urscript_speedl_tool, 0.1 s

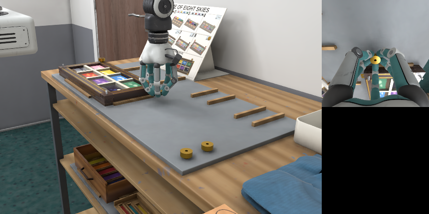R -8 320 982, 0 100 0, -92 0 38, 20, tips 0 -18 146, 18 -6 146, 11 14 146, -11 14 146, -17 -6 146. Base. Camera 369, 0 36 93, 100 0 0

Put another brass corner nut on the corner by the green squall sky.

speedl(in_tool([-0.001, 0.001, 0.016, 0.00, 0.00, 0.00]), a=5)
rq_move(247)
set_thumb([0.000, 0.000, 0.000])
set_index([0.000, 0.000, 0.000])
set_middle([0.000, 0.000, 0.000])
set_ring([0.000, 0.000, 0.000])
set_little([0.000, 0.000, 0.000])
set_base([0.000, 0.000, 0.00])
